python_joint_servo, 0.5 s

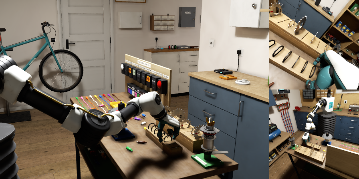R joints 13 55 73 30 -62 49, 446 -676 54, 8 5 -100, 57 -82 0, 33, tips 15 14 125, 15 80 125, 6 43 74, -10 40 66, -21 39 59. Torso joints 378. Base. Camera -719 -766 581, 95 20 -25, 21 -98 1
arm.servo_j([0.232, 0.963, 1.276, 0.527, -1.081, 0.847])
arm.gripper.move(0.033)
arm.move_thumb(0.015, 0.014, 0.125)
arm.move_index(0.015, 0.080, 0.125)
arm.move_middle(0.006, 0.043, 0.074)
arm.move_ring(-0.010, 0.040, 0.066)
arm.move_little(-0.021, 0.039, 0.059)
torso.move(0.378)
base.move(0.000, 0.000, 0.000)

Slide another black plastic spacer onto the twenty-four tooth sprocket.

arm.servo_j([0.232, 0.962, 1.276, 0.526, -1.080, 0.848])
arm.gripper.move(0.024)
arm.move_thumb(0.015, 0.020, 0.125)
arm.move_index(0.015, 0.073, 0.125)
arm.move_middle(0.006, 0.044, 0.073)
